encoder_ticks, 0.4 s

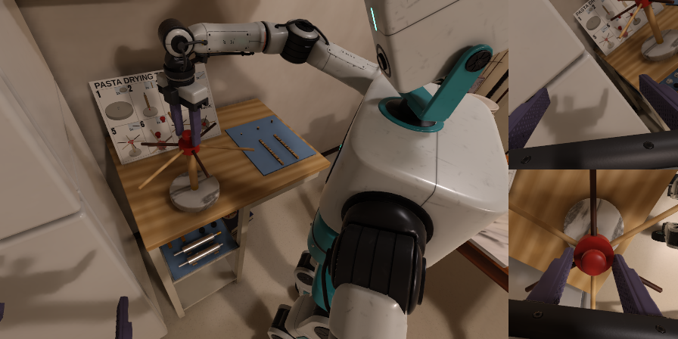R joints 104 -1 -96 54 -76 93 153, 540 17 257, 0 0 -100, -99 14 0, 56. L joints -22 46 64 107 113 -85 105, 383 460 317, 74 -58 -33, -67 -61 -43, 128. Torso joints 397. Base. Camera 143 439 716, 28 -64 -72, -88 -48 9
3229,2038,958,2665,1189,3108,3790,56,1801,2574,2775,3265,3332,1084,3248,128,397,0,0,2048

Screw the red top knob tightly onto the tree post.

3288,2057,964,2694,1223,3128,3764,70,1801,2574,2776,3265,3332,1084,3249,128,397,0,0,2048
